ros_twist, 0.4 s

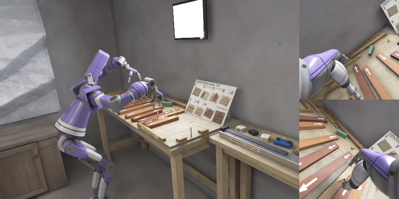R 474 -435 133, -9 -2 -100, 93 36 -9, 38, tips 15 10 124, 15 83 126, 6 43 74, -10 40 66. L 508 5 267, 0 0 -100, -100 0 0, 96, tips 15 12 123, 21 -106 124, 4 -106 125, -13 -107 122. Base. Camera -374 -1965 703, 44 85 -28, 87 -48 -10

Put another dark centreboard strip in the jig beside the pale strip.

right_twist: {linear: {x: 0.021, y: 0.082, z: -0.001}, angular: {x: 0.10, y: -0.09, z: 1.63}}
right_gripper: {position: 0.038}
right_thumb: {thumb_x: 0.000, thumb_y: 0.000, thumb_z: 0.000}
right_index: {index_x: 0.000, index_y: 0.000, index_z: 0.000}
right_middle: {middle_x: 0.000, middle_y: 0.000, middle_z: 0.000}
right_ring: {ring_x: 0.000, ring_y: 0.000, ring_z: 0.000}
left_twist: {linear: {x: 0.000, y: 0.000, z: 0.000}, angular: {x: 0.00, y: 0.00, z: 0.00}}
left_gripper: {position: 0.096}
left_thumb: {thumb_x: 0.000, thumb_y: 0.000, thumb_z: 0.000}
left_index: {index_x: 0.000, index_y: 0.000, index_z: 0.000}
left_middle: {middle_x: 0.000, middle_y: 0.000, middle_z: 0.000}
left_ring: {ring_x: 0.000, ring_y: 0.000, ring_z: 0.000}
cmd_vel: {linear: {x: 0.000, y: 0.000}, angular: {z: 0.000}}
